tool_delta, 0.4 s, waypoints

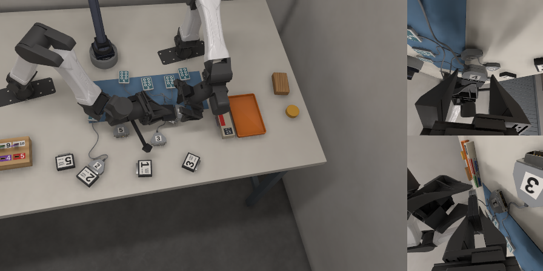R 46 1111 619, 85 22 48, -23 97 -2, 16. L 93 1113 636, -68 72 -13, 22 3 -97, 69. Camera 1984, 13 89 44, 99 -15 0

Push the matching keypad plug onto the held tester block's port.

R497505502497502523490 L489501457499500500500
